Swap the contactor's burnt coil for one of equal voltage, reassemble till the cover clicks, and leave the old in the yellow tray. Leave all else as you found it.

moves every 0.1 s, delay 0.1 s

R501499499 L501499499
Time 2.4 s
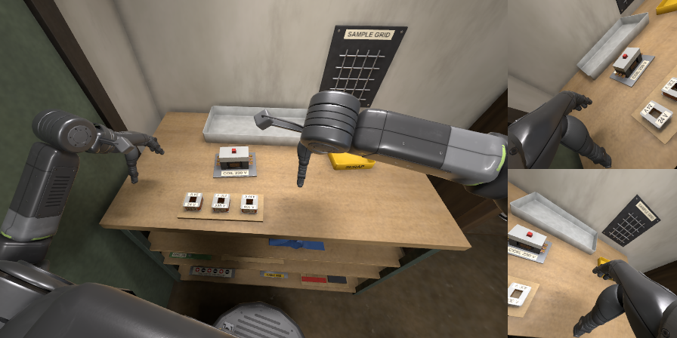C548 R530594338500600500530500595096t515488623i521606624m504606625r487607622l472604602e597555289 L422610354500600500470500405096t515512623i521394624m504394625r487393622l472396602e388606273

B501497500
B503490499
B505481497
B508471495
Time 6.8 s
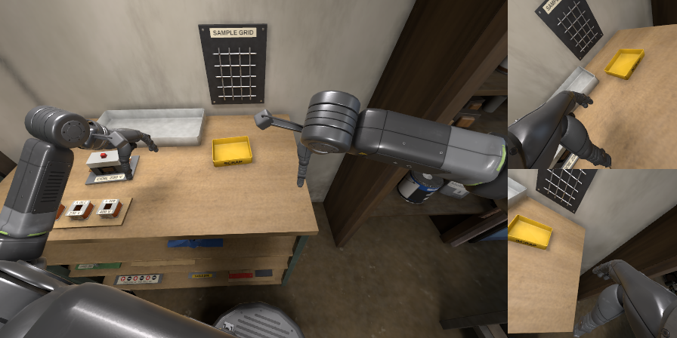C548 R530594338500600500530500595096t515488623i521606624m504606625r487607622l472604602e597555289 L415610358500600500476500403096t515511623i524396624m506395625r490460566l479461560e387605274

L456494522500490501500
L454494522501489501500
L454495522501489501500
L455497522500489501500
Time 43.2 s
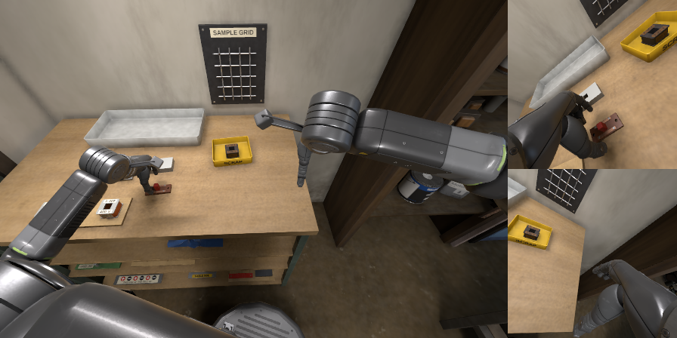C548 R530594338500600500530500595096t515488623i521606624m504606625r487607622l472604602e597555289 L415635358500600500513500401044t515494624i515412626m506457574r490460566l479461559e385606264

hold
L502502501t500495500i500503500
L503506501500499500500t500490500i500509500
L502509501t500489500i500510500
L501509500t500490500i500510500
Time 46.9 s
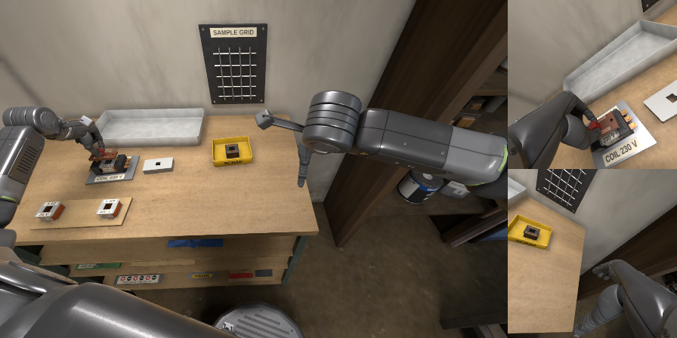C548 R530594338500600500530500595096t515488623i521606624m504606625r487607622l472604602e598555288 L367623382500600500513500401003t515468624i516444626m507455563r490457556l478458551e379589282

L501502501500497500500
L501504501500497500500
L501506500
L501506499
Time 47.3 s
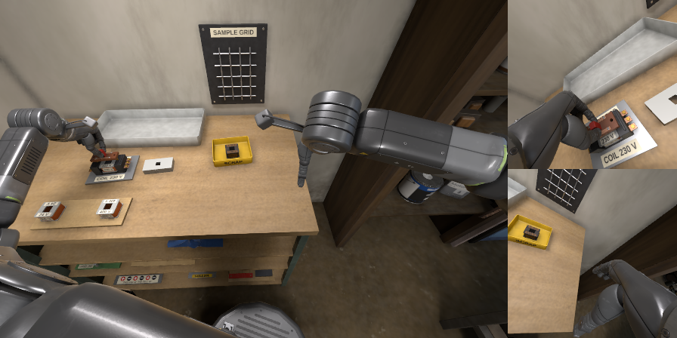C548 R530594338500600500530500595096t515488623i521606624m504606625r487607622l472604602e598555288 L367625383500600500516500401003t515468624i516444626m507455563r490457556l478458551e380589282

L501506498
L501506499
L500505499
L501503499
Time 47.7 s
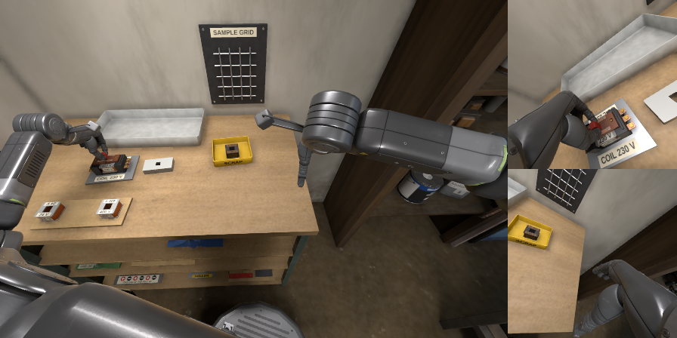C548 R530594338500600500530500595096t515488623i521606624m504606625r487607622l472604602e598555288 L367628383500600500516500401003t515468624i516444626m507455563r490457556l478458551e380591282

L501500499
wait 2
Lt501494498i501506498
L501499499t499500500i500500501
L501498499t500501500i500499500
L501496499t500501500i500498500
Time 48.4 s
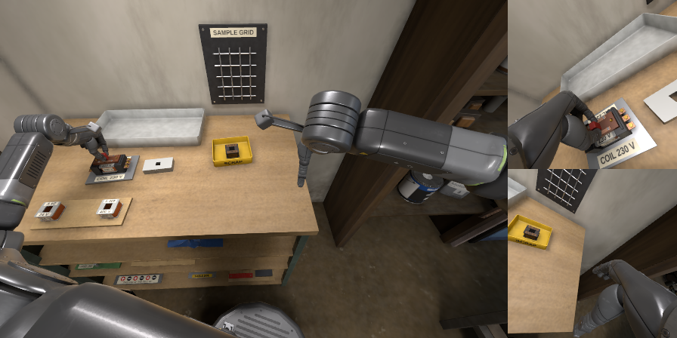C548 R530594338500600500530500595096t515488623i521606624m504606625r487607622l472604602e597555289 L367628383500600500516500401005t515469624i516444626m507455563r490457556l478458551e380591282

L500489499t501502500i500498499
L502481499t500503500i499497500
L513475500t500508500i499489500m500501504r500502504l500501503
L526473501t500512500i499485500
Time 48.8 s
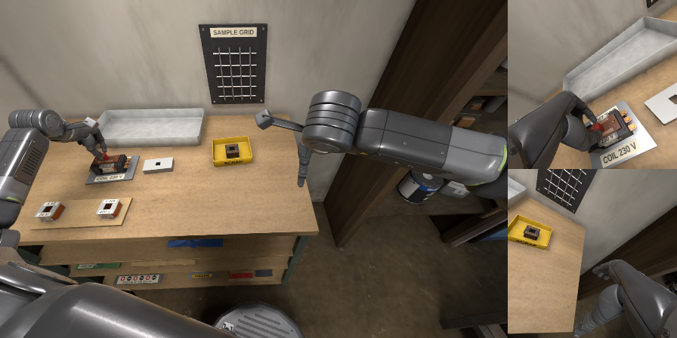C548 R530594338500600500530500595096t515488623i521606624m504606625r487607622l472604602e598555288 L368624382500600500516500401009t515472624i516440626m507455563r490457556l478458551e380590282

L539479503t500516500i500482500m500501508r500502507l501502506
L549488504t500518500i500482500l501501503
L554497504500501500500t500518500i500482500m500500506r500500503
L554502504t500518500i500482500m500500504r500500502l500500502
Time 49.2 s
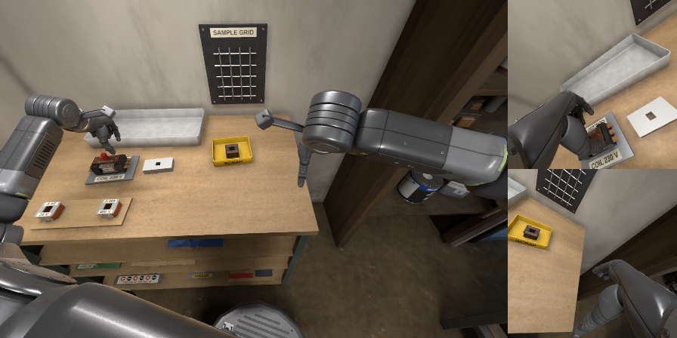C548 R530594338500600500530500595096t515488623i521606624m504606625r487607622l472604602e598555288 L384617384500600500516500401038t515491625i515419626m507457571r490459563l479460556e380589284

L552511503t500518499i500482499r500500502
L547521503i500487499r500500502
L536532502t500505499r500500502l500500502
L523536501
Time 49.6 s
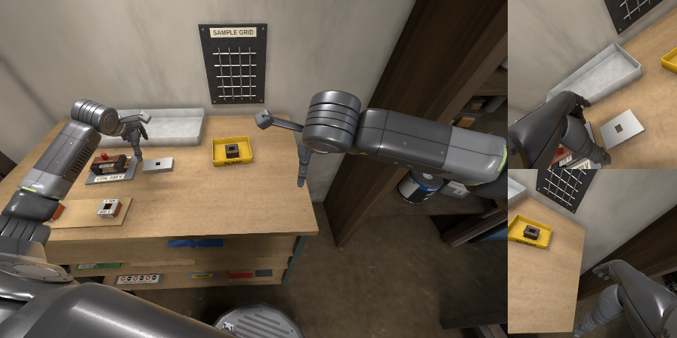C548 R530594338500600500530500595096t515488623i521606624m504606625r487607622l472604602e597555288 L403622385500600500516500401067t515509624i515398625m507457574r490459565l478461558e386595288

L511533499
L504523499l501500501
L501511499
hold
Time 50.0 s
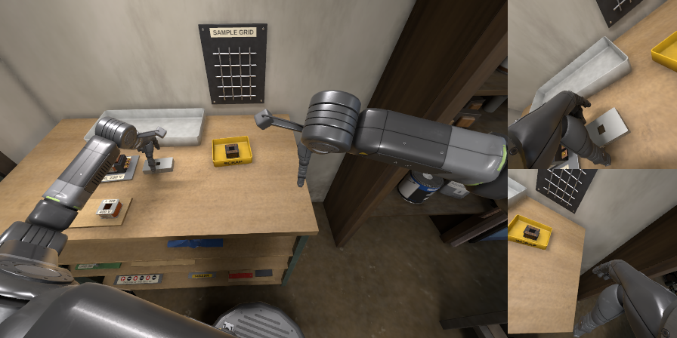C548 R530594338500600500530500595096t515488623i521606624m504606625r487607622l472604602e597555288 L409635386500600500516500401067t515510624i515398625m507457574r490459566l478461559e390601287

hold
hold
Lm500500501
Li503498500m499499512
Lt500501500i506497499m498487534
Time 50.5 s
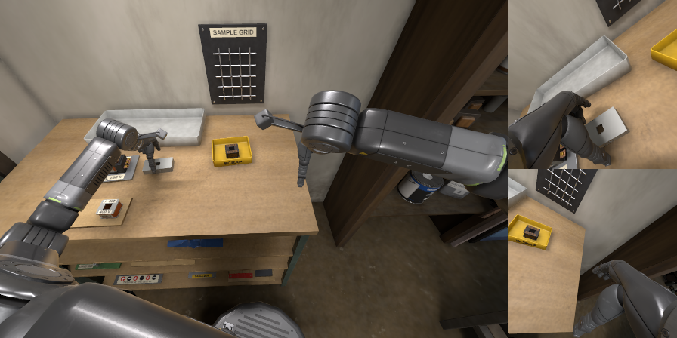C548 R530594338500600500530500595096t515488623i521606624m504606625r487607622l472604602e597555288 L409636386500600500516500401067t515510624i515398625m507457575r490459566l479461560e390601287

Lt500502499i507496499m499456547
Li506497499m501442537
Lm502452518
Lt500501500m501474502
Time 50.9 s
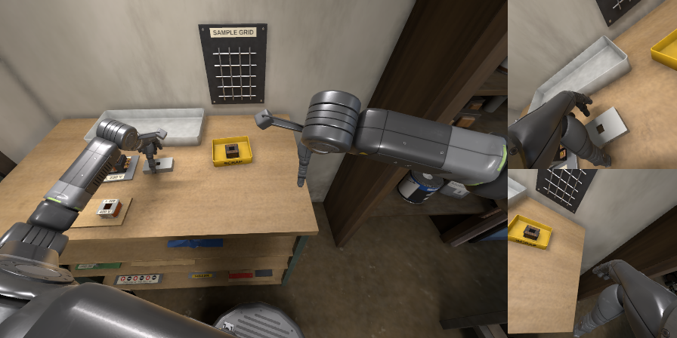C548 R530594338500600500530500595096t515488623i521606624m504606625r487607622l472604602e597555288 L409636386500600500516500401094t515511623i523395624m506410625r490459566l479461560e390601287

hold
Lm500496499
hold
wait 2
L500508498500501500500t500498500i500506501m500503500
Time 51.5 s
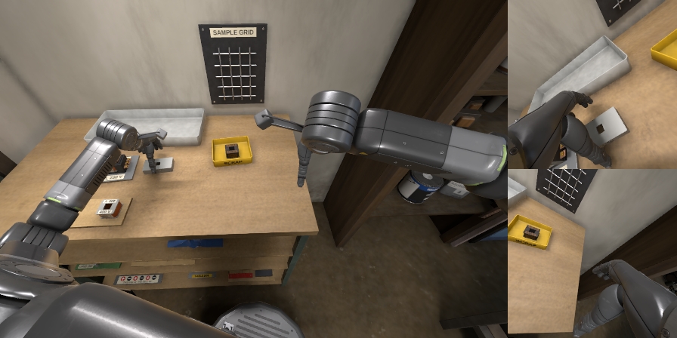C548 R530594338500600500530500595096t515488623i521606624m504606625r487607622l472604602e597555288 L409636386500600500516500401096t515512623i524394624m506394625r490459566l479461560e390601287

L500517497500502500500t500493501i500512501m500508500
L500520497t500488501i500516501m500513500
L500514498t500485501i500513500m500512500
L501507498t500487500i500513500m500512500
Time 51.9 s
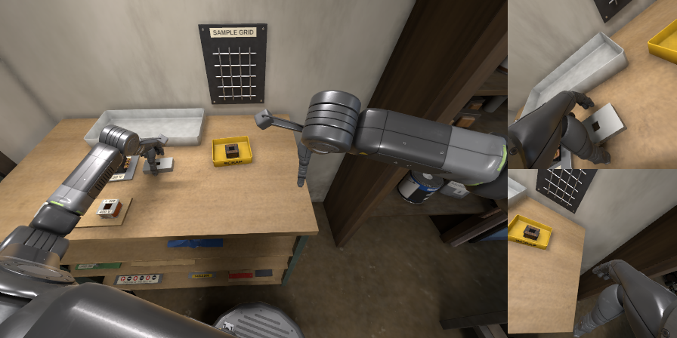C548 R530594338500600500530500595096t515488623i521606624m504606625r487607622l472604602e597555288 L408642386500600500514500401087t515505624i524406625m506401625r490459566l479461560e391603286

Lt500487500i500513500m500512500
Lt500486500i500512500m500512500
Lt500488500i500505500m500512500
Lt500494500i500503500m500502500
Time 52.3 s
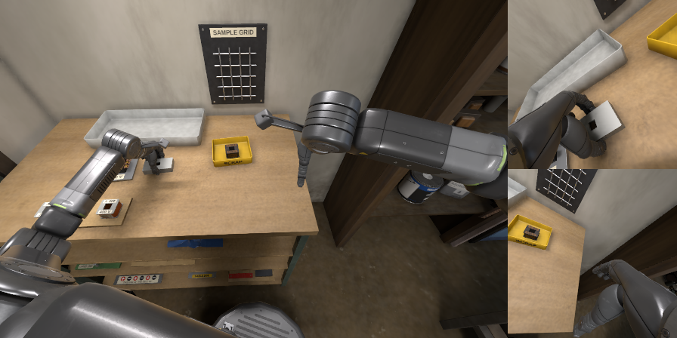C548 R530594338500600500530500595096t515488623i521606624m504606625r487607622l472604602e597555288 L408644385500600500514500401056t515489624i524421625m506417625r490459566l479461560e391604285

L500497499t502478496i499513498m500507498r500500498l500500498
L500490500t504461490i498521496m500515496r500500497
L500481500t504457486i497524494m499519494l501500497
L498466499t505456485i497528493m499522493r500500497e490485505
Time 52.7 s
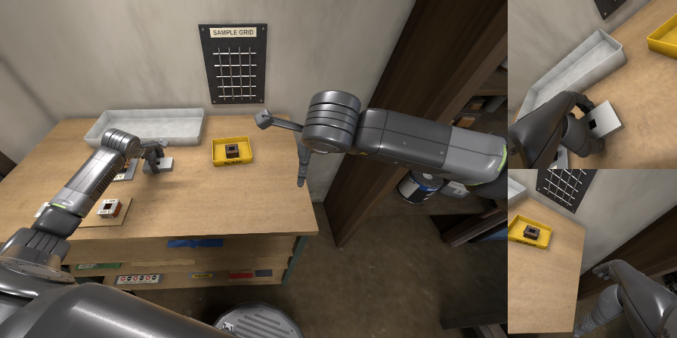C548 R530594338500600500530500595096t515488623i521606624m504606625r487607622l472604602e597555288 L408643385500600500514500401050t515486624i524421625m506420625r490459564l479461558e391603286

L494455498t505456485i497529493r500500497l501500498
L486449498l500500498
L477451497t504457486i498527493m500520494r500500497l500500498
L465460496t504461488i498523495m500517495l500500498
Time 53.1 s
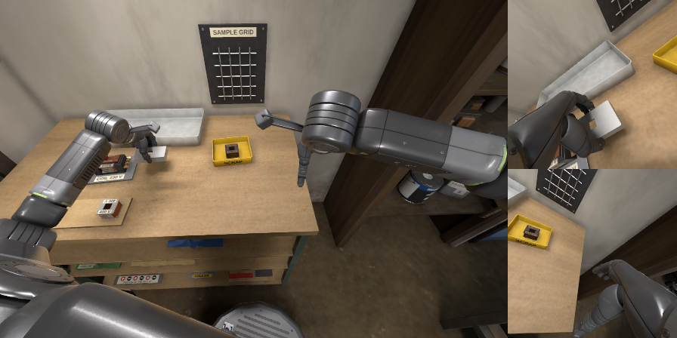C548 R530594338500600500530500595096t515488623i521606624m504606625r487607622l472604602e597555288 L407630385500600500514500401049t515486624i524421625m506421625r490459561l479461556e386596287

L455471495t503466491i498520496m500515496r500499497l500499498
L449486494t503470493i498518497m500513497l500499498
L447495494t503473494i499517497m500511497r500499498l500499498
L448502494t502475495m500511498r499499498l500499498
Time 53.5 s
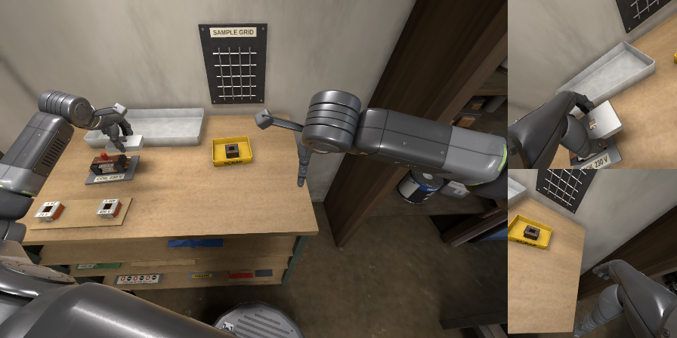C548 R530594338500600500530500595096t515488623i521606624m504606625r487607622l472604602e597555288 L391615384500600500514500401050t515486625i524422625m506421625r490459559l479460553e380588285

L453505495i498517497m499510498
L467509496t503471494i498519497m499512498r499499499l500499499
L481511497500501501500t503466492i497521496m499515497r500499499
L493508499t504461489i498524495m500517495
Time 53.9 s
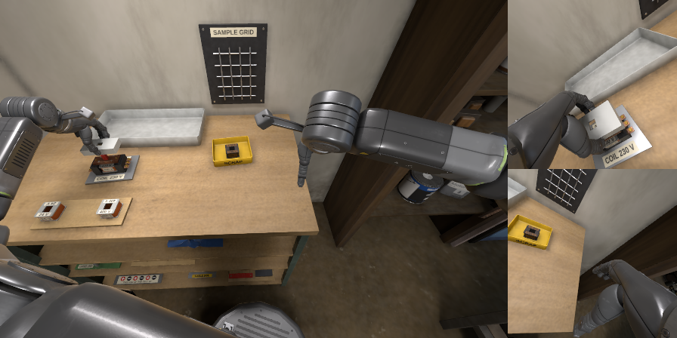C548 R530594338500600500530500595096t515488623i521606624m504606625r487607622l472604602e598555288 L369618382501600500514500401050t515487624i524422625m506421625r490458556l478459551e378586282

Lt504460489
L501499499t504461489r500499500
Li497522495
Lt504463490i497521495m499515496
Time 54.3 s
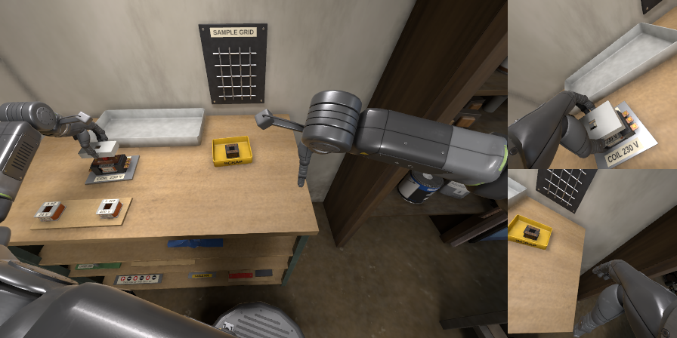C548 R530594338500600500530500595096t515488623i521606624m504606625r487607622l472604602e598555288 L367620382500600500513500401050t515487624i525422626m507422625r490457556l478458551e378586282

L500501498500498500500t504465492i497520496m499513497
L500507498500496500500t504467492
L501512498500496500500i498519496
L501514499t503468493m500512497
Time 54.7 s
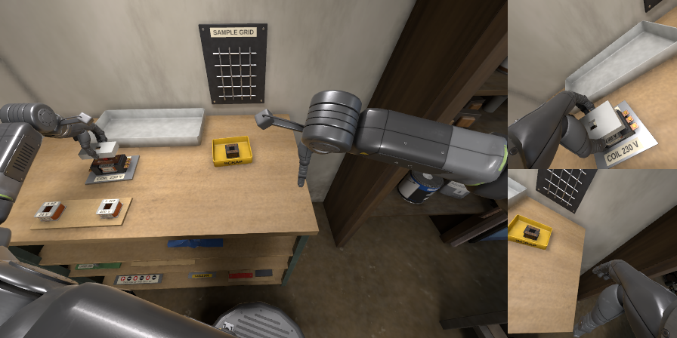C548 R530594338500600500530500595096t515488623i521606624m504606625r487607622l472604602e598555288 L367621382500600500515500401050t515487625i523422626m506422625r490457556l478458551e378587282

L501513499t503469493
L501511499
L501509499
L501507499t502468492
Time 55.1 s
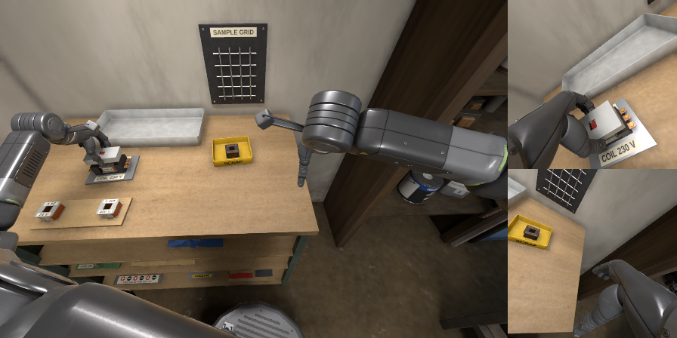C548 R530594338500600500530500595096t515488623i521606624m504606625r487607622l472604602e598555288 L367628382500600500517500401050t516487625i524422626m506422625r490457556l478458551e379590281

L501507499
L501508499t503467492m499513497
L500511498t504466492i498520496
L500513498t504464491
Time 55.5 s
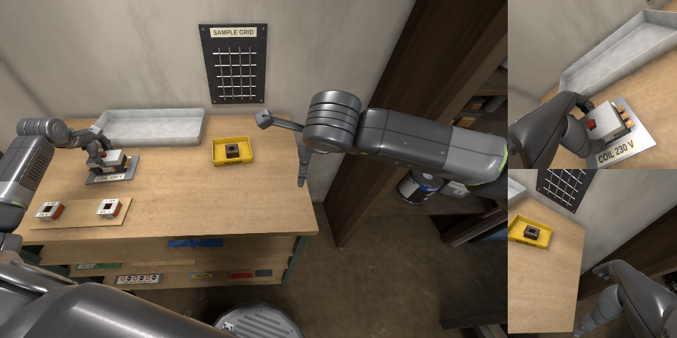C548 R530594338500600500530500595096t515488623i521606624m504606625r487607622l472604602e598555288 L367631382500600500517500401050t515487624i524423625m506422625r490457556l478458551e380591281

L500514498i498520496
Lm500514497
L500510499t503463490m500515496
L500505499t503462490
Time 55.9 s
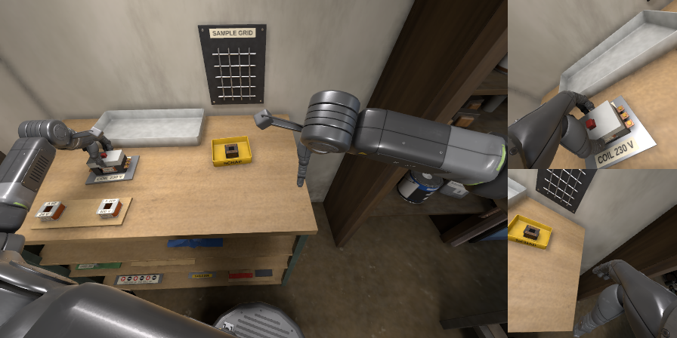C548 R529594338500600500530500595096t515488623i521606624m504606625r487607622l472604602e596555290 L366631383500600501517501401050t515487624i523423625m506422625r490457556l478458551e380592282

L500501499
L500497498
L500496498
Lt503464491
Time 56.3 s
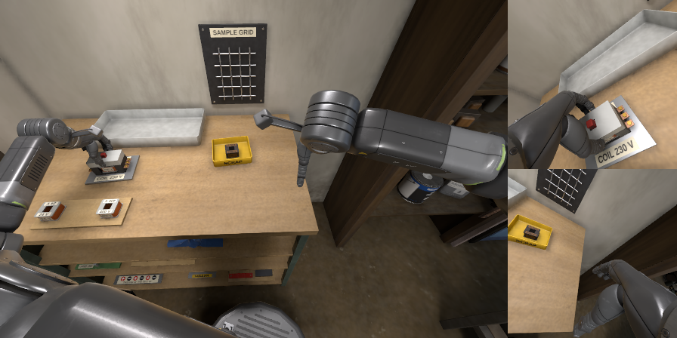C548 R529594338500600500530500595096t515488623i521606624m504606625r487607622l472604602e597555289 L367631382500600500517500401050t515487624i524422626m506422625r490457556l478458551e380591281

hold
Lt503465491i499519496m500514496
L500496499
Lt503466492
Lt502474495i498514497m499510497
L501498498t500491499i499505499m500503499
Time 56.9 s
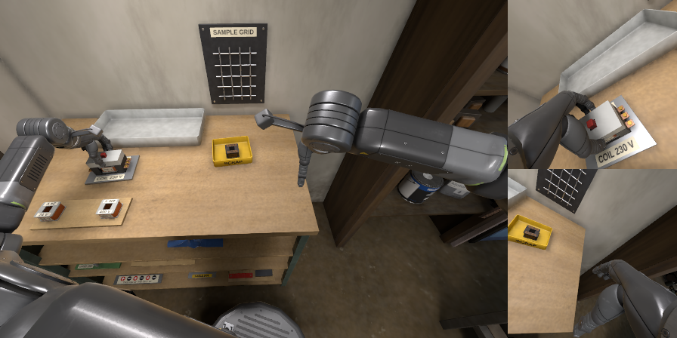C548 R530594338500600500530500595096t515488623i521606624m504606625r487607622l472604602e598555288 L367631382500600500517500401050t515487624i525422626m507422625r490457556l478458551e380591281

L501499498t499500500i500499500m500499500
L500498499t500501500i500499500m500499500
L500495499t500502500i500499500m500499500
L501489499t500502500i500498500m500498500
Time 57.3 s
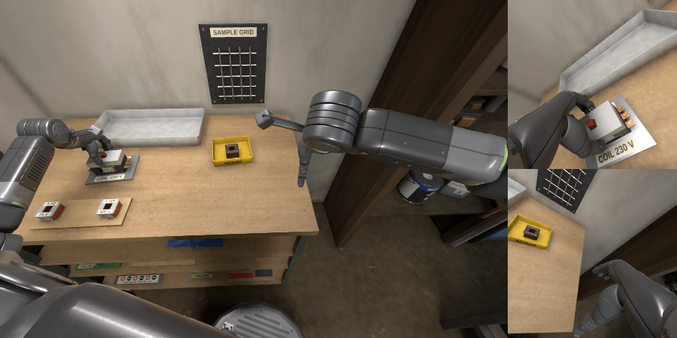C548 R530594338500600500530500595096t515488623i521606624m504606625r487607622l472604602e598555288 L367631382500600500517500401054t515489624i525420625m507420625r490457556l478458551e380591281

L501481498t500505500i500495500m500494500r500501501l500501501
L503469496t500508500i499490500m500490500r500500503
L505459492t500512500i499486500m500485500r500501504l501502505
L513462479t500510500i499488500r500503505l500501503
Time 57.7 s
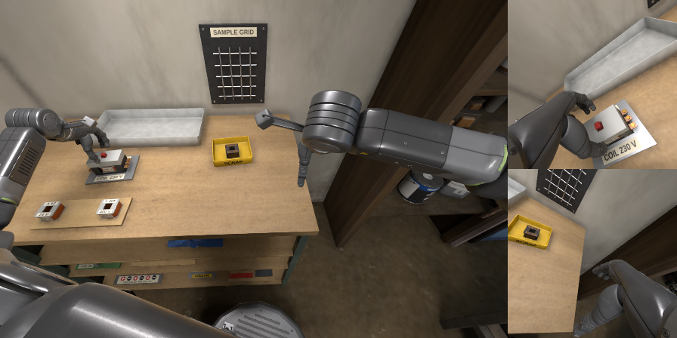C548 R530594338500600500530500595096t515488623i521606624m504606625r487607622l472604602e598555288 L367623381500600500517500401064t515494625i524415626m507414625r490457557l478459552e379588281

L520471466r500502506l501501506
L524483458t500502500r500500504
L523490458r500499503l501501504
L518495467r500500502l500500502
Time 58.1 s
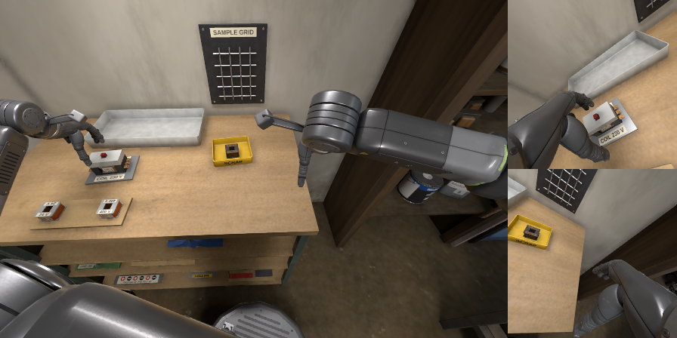C548 R530594338500600500530500595096t515488623i521606624m504606625r487607622l472604602e598555289 L375611368499600501517501401086t515504624i523403626m507403625r490459564l479461558e376590273

L513497477
L507499489r500501501
hold
hold
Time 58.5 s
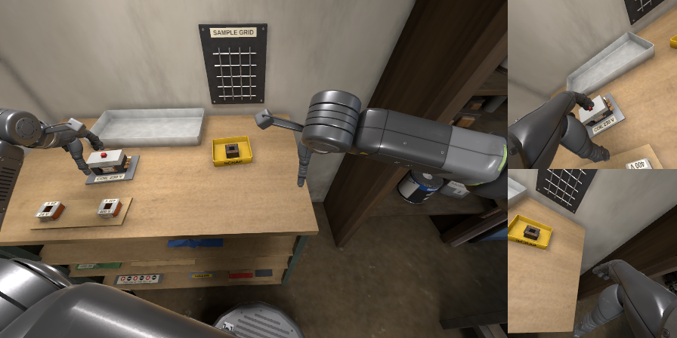C548 R530594338500600500530500595096t515488623i521606624m504606625r487607622l472604602e597555289 L379610360500600500517500401086t515504625i523403626m507403625r490460566l478461560e378595266

hold
hold
hold
hold
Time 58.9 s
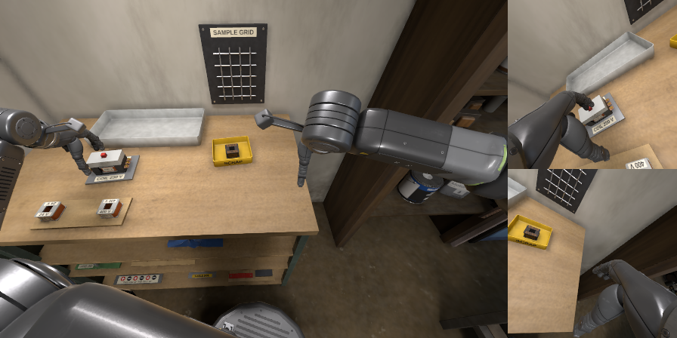C548 R530594338500600500530500595096t515488623i521606624m504606625r487607622l472604602e597555289 L379610360500600500517500401086t515504625i523403626m507403625r490460566l478461560e378595266

hold
hold
hold
hold
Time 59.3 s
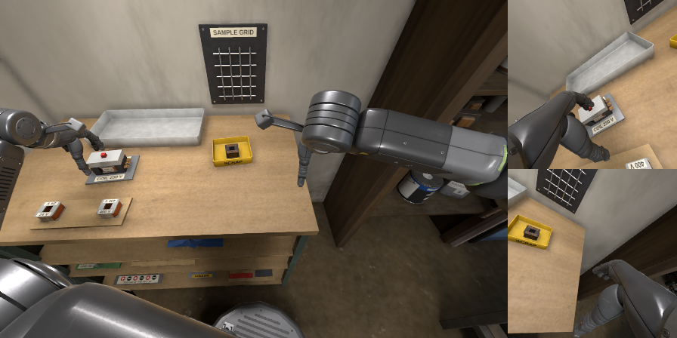C548 R530594338500600500530500595096t515488623i521606624m504606625r487607622l472604602e597555289 L379610360500600500517500401086t515504625i523403626m507403625r490460566l478461560e378595266

done
